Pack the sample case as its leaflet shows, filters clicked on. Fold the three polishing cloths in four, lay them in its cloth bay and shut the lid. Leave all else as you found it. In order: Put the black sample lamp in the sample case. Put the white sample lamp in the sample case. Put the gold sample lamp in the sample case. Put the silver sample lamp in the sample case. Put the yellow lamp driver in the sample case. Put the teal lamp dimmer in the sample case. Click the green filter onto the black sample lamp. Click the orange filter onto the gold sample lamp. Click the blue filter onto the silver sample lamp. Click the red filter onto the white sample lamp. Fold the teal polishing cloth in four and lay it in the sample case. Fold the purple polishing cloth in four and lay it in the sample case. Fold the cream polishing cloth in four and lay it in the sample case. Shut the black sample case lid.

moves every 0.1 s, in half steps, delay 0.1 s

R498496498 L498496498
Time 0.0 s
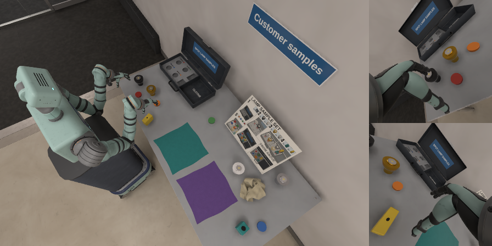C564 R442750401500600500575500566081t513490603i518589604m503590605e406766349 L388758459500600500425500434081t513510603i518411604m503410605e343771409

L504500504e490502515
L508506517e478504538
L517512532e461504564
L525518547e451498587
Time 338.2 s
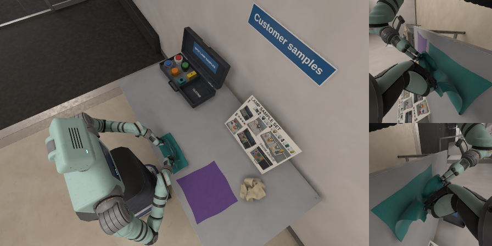C564 R480784324557576533450500586000t514537603i518547605m503544604e451771224 L461785358557575533450500586000t513465602i517454604m504455604e359772380

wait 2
R500498500
hold
R500498500
hold
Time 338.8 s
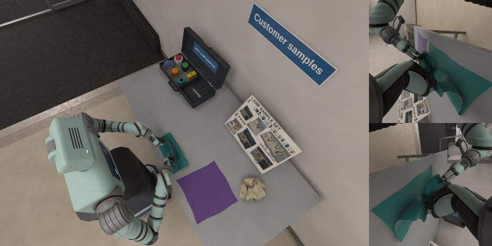C564 R481785324557576533450500586000t514537603i518547605m503544604e451771224 L461785358557575533450500586000t513465602i517454604m504455604e359772380

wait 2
R504492502 L504492502
R510488505500500502500 L510488505500500502500
R517484510498500504500 L517484510497500506500
R525478515497500506500 L525478515495500508500
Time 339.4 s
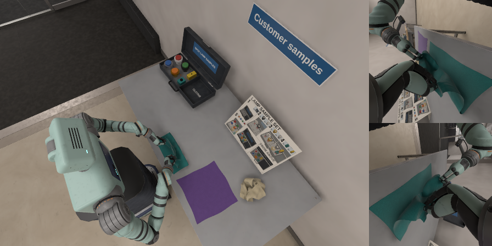C564 R482783325556576533450500586000t514537603i518547605m503544604e455770226 L462783359556576533450500586000t513465602i517454604m504455604e363771382

R528476517497500508500 L528476519495500508500
R530478517495500508500e541490530 L530478519497500508500
R532480519495500508500e541488532 L530478517495500508500
R532480519495500508500e541486530 L530480517495500508500
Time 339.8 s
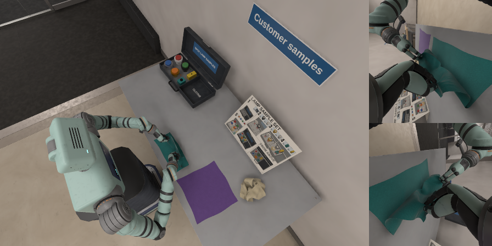C564 R489779329551580530450500586000t514537603i518547605m503544604e464768232 L469779363551580530450500587000t513465602i517454604m504455604e373768388

R532482517497500506500 L532482519495498508500
R532484517497500506500 L534484520497498506500e543486513
R532486519497500506500 L534486520497500506500e539486510
R534486520497500506500 L532488519497500506500e539484512
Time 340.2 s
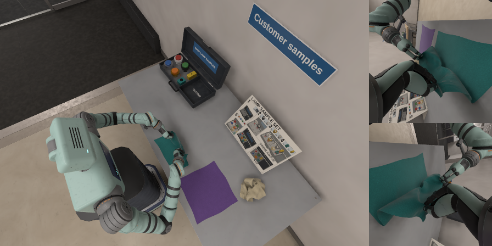C564 R496776333547584528450500586000t514537603i518547605m503544604e472764238 L477776367547584528449500586000t513465602i517454604m504455604e382765392

R534488520495500506500 L532488519498500504500e537482512
R532490517496500504500 L532488519498500504500e537482510
R528490517498500504500 L530490517497500506500e533484508
R525492515500500504500 L525494515498500504500
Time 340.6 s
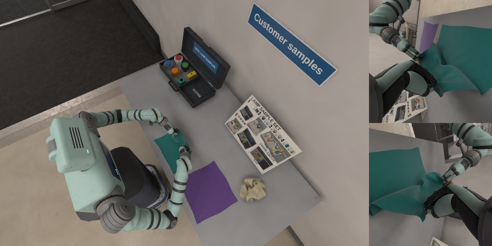C564 R504775337544586525449500586000t514537603i518547605m503544604e478760244 L484774372543586526449500586000t513465602i517454604m504455604e390761394

R517494510500500502500 L517494510498500502500
R510496505 L510496505
R502496502500500500500 L504496502
R498498500
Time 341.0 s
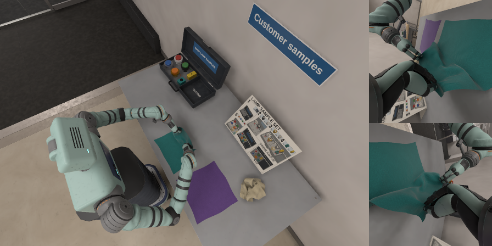C564 R508774340542587525449500586000t514537603i518547605m503544604e480759246 L488774374542588524450500586000t513465602i517454604m504455604e393759395

hold
hold
hold
hold
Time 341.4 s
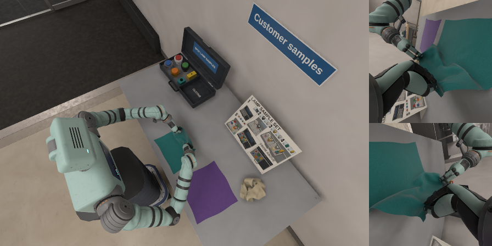C564 R508774340542587525449500586000t514537603i518547605m503544604e480759246 L488774374542587525450500586000t513465602i517454604m504455604e393759395

hold
hold
hold
hold
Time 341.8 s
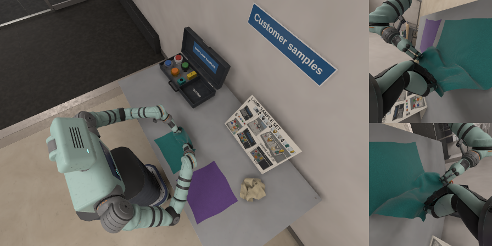C564 R508774340542587525449500586000t514537603i518547605m503544604e480759246 L488774374542587525450500586000t513465602i517454604m504455604e393759395

hold
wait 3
R506498503498500502500 L504500502500500502500
R513500507498500504500 L511502507498500504500
R521504512495500508500 L521506512495500508500
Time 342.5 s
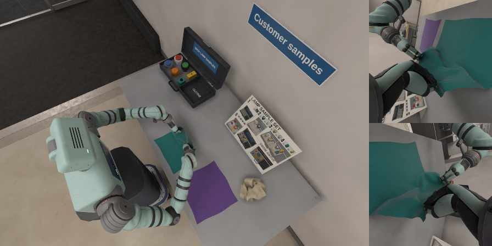C564 R509774340541588524449500586000t514537603i518547605m503544604e481758247 L489775374541588524450500586000t513465602i517454604m504455604e394759395

R529510515495502510500 L528508517495500510500
R532512517495502510500 L532512519495500510500
R532514519493500509500 L532514517495500510500
R532516517493500509500 L530516517495500510500
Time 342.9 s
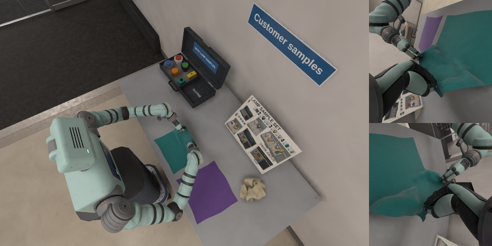C564 R515778344535592520450500587000t514537603i518547605m503544604e485754254 L495778378534592520450500586000t513465602i517454604m504455604e402755395

R530516517495500510500 L530516517493500509500
R527516515495500510500 L527516515495500510500
R523514512495500508500 L521514512497500508500
R513508507497500506500 L515510510497500506500
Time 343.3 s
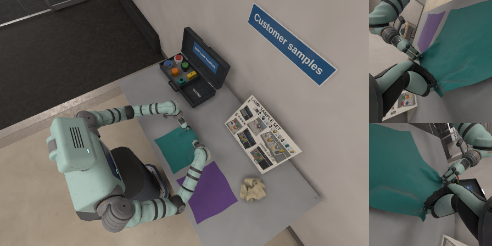C564 R522782348527595516450500586000t514537603i518547605m503544604e487750261 L502782382527595516450500587000t513465602i517454604m504455604e409750394

R508504503 L508504505
R502500502498502500500 L502498500
R498498500 L498498500500498500500
hold
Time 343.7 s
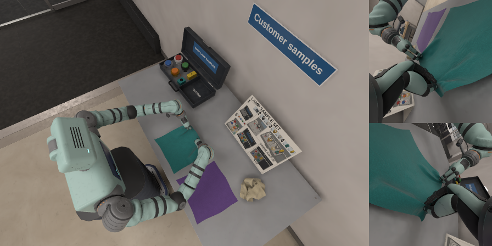C564 R523784349525596514450500587000t514537603i518547605m503544604e488749263 L504784383525596515450500587000t513465602i517454604m504455604e411750393

hold
hold
hold
R494494495502498498500 L494492495500500498500
R489488493502498496500 L489488493502500496500
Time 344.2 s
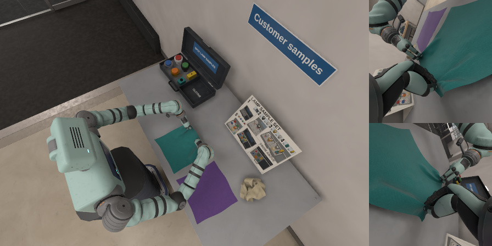C564 R523783349526595515450500586000t514537603i518547605m503544604e487750262 L503783383526596515449500586000t513465602i517454604m504455604e411750393

R481484490505500494500 L481484490505502494500
R475480487505500492500 L475480485505502492500
R474480483505500490500e486520476 L472480483505500490500
R472482483507500491500 L472480483505500488500
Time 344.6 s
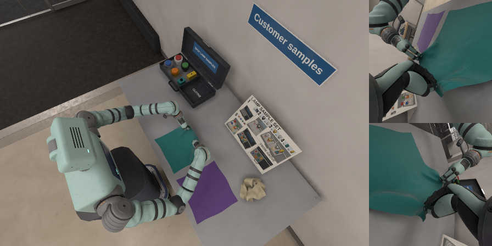C564 R519780346531593518450500586000t514537603i518547605m503544604e486753257 L499780380531593519450499586000t513465602i517454604m504455604e405753395

R470484483507500491500 L472484483505500490500e470522497
R470486483505498488500 L470486483505500490500
R468490481507498489500 L468488481507502487500
R466492480509500487500 L466492480508500485500
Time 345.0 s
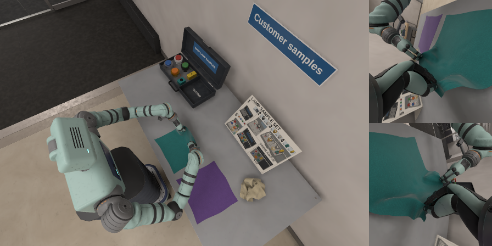C564 R513777342539589523449500586000t514537603i518547605m503544604e482757249 L493777377539589523450500587000t513465602i517454604m504455604e397758394

R466494480510500485500 L466494480508500485500
R466494480510500485500 L466494480508500485500
R468494481508500485500 L468494481508500485500
R468496483508500485500 L468496483510500485500
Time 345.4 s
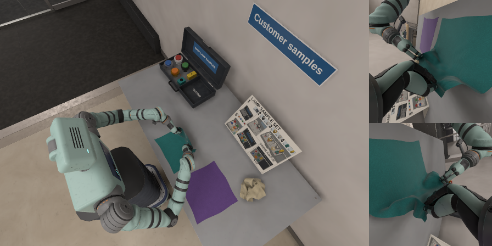C564 R506776338549582529449500586000t514537603i518547605m503544604e475762242 L486776373549582528450500586000t513465602i517454604m504455604e387763392

R468500483510500483500 L468498483510500483500e456524477
R470500483510500483500 L470502483510500483500e455526473
R472502483510500483500 L472504483510500483500e457522473
R473508485512500483500 L474508483510500483500e455520473
